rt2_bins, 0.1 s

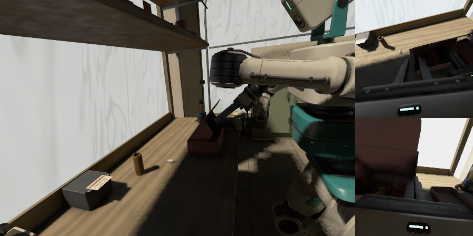R 487 -234 107, 100 -5 -4, -6 -100 -4, 2. L 420 -36 199, 76 -12 -64, -15 -99 1, 31. Base. Camera 322 735 438, 35 -90 -28, -94 -33 -10

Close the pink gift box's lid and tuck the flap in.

0 128 128 128 128 128 128 249 124 127 142 129 135 108 179 128 128 128
